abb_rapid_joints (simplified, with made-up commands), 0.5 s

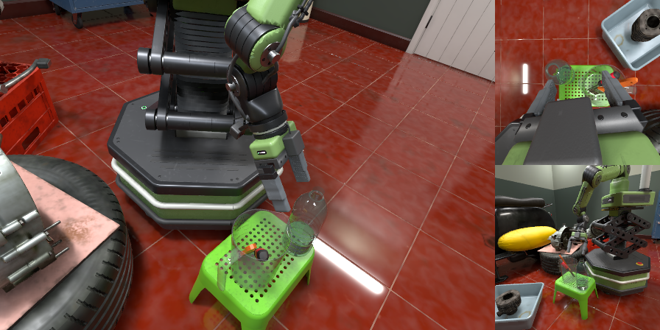R joints -34 100 -32 91 -46 -43 -29, 401 182 394, 34 43 -83, 82 -58 4, 89. Torso joints 20. Camera 776 16 798, -73 14 -67, 8 99 12
MoveAbsJ [-34.1,100.3,-32.1,91.5,-45.9,-43.1,-28.8], v10, fine, tool0;
g_MoveTo 89.3;
Set_torso [20.1];

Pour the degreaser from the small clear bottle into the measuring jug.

MoveAbsJ [-40.2,99.6,-37.1,86.1,-49.6,-28.7,-32.3], v100, fine, tool0;
